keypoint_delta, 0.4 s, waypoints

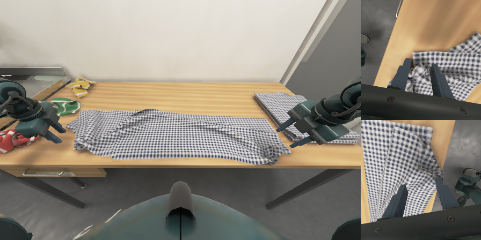R 360 326 267, -4 97 24, 35 24 -90, 50. L -460 367 307, -5 99 13, -22 -14 96, 36. Base. Head 0 43. Camera 1281, 0 68 73, 100 0 0

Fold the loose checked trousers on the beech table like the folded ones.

R491509502500503492490499488 L502512506500504487513498490 B500500500
